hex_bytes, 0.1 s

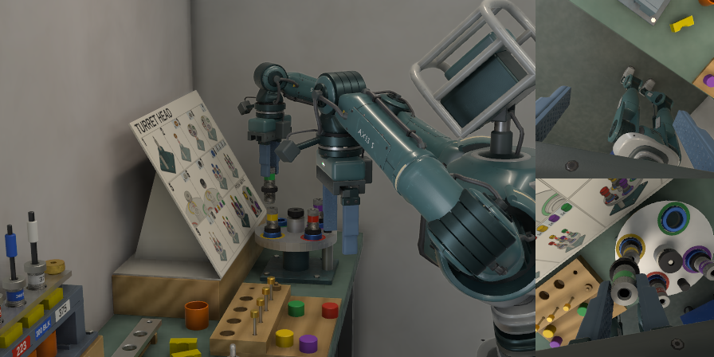R 0 431 1907, -2 100 -1, 55 2 84, 25. L 102 377 1234, 0 100 0, -16 0 99, 110. Base. Camera 1670, 0 23 97, 100 1 0

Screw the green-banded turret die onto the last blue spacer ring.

84D91180A8077FB74EDBA800800800800800800000800800800
